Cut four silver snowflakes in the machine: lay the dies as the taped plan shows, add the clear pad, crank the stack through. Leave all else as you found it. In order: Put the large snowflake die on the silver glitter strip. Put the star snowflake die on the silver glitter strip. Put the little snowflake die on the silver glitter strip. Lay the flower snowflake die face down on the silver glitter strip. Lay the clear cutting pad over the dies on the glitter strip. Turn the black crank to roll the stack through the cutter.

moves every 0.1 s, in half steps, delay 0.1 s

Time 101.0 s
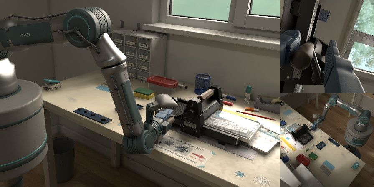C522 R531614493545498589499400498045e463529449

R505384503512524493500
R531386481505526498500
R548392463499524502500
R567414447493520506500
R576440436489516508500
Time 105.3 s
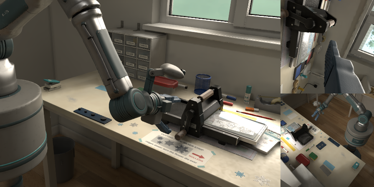C522 R534592462558526577516403521090e445500440

hold
hold
hold
hold
hold
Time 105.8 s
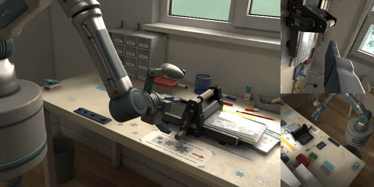C522 R534592461558526577516403521090e445500440

hold
hold
hold
hold
hold
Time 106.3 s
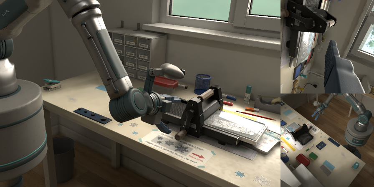C522 R534592461558526577516403521090e445500440

done
